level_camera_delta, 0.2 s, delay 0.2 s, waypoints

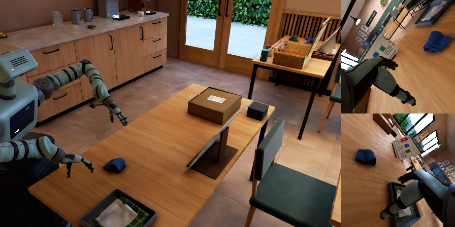R -372 826 900, 17 99 -3, 95 -16 27, 81, tips 13 -11 103, 18 88 105, 4 89 105. L -274 826 1310, 17 98 -3, -81 16 56, 81, tips 13 11 103, 18 -89 104, 3 -90 105. Base. Camera 968, 1 50 87, 100 -2 0

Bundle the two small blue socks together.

done
